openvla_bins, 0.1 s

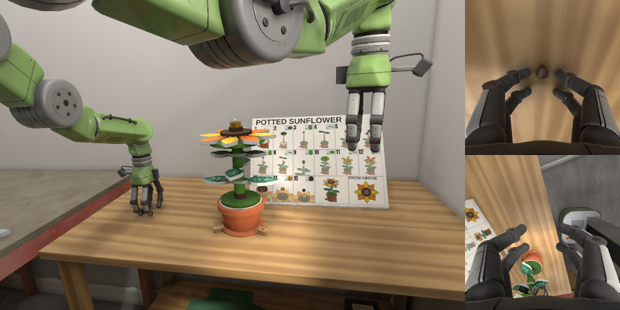R 246 -29 516, 7 96 26, -48 26 -84, 49, tips 18 -33 147, 18 32 147, -18 32 146, -18 -32 147. L -274 174 916, 7 96 26, 23 -27 93, 38, tips 18 27 147, 18 -27 147, -18 -27 147, -18 27 147. Base. Camera 402, -7 -96 -26

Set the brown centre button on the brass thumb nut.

128 128 128 128 128 128 99 128 128 128 128 128 128 128 128 128 128 128 128 128 128 128 128 128 128 72 128 125 128 128 131 128 128 130 128 128 126 128 128 128 128
